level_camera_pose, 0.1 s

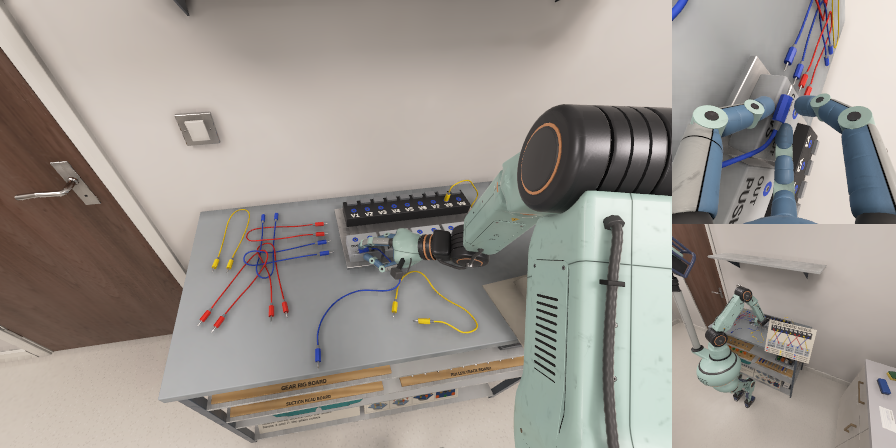R 83 604 467, -79 50 36, -12 -69 71, 22, tips 0 -19 146, 17 10 147, -16 9 146. Base. Camera 1523, 0 74 68, 100 0 0
R521651367421550536488431571022t500500500i500500500m500500500 B500500500

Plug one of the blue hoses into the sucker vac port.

R521652366409531526490421560022
